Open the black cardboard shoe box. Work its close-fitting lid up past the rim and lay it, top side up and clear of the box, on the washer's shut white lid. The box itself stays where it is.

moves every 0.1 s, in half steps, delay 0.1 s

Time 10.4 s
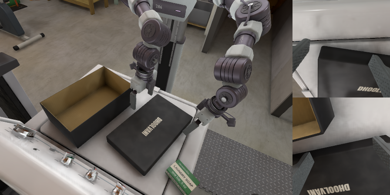C548 R508642381500600500563500578104e492553440 L562646354478596514430494429104e595556404

R509408531 L531408518
R506422527 L525422517
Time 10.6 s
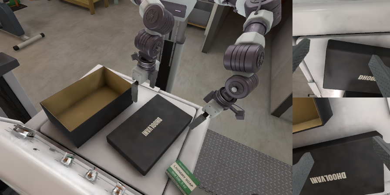C548 R510629383500600499563501578104e489542442 L566634355477597513430494429104e602546406

R501442522 L518442515
R500472516 L510472513
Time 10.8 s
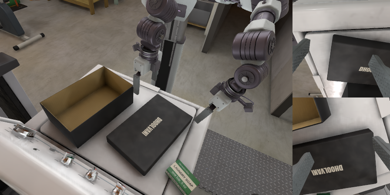C548 R510623384500600499563501578104e489539443 L568628356477596514430494429104e603543406

R498494512 L501494510
L499504508502500500500
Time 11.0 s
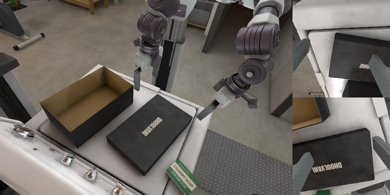C548 R510620385500600500563500577104e489537443 L569625357478596514430494429104e603541407

hold
hold
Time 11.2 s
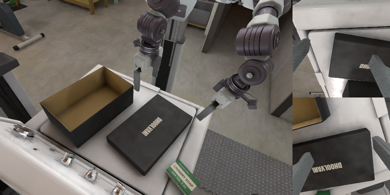C548 R510621384500600500563500577104e489536443 L569626356478596515430495429104e603541407

L499500510
hold
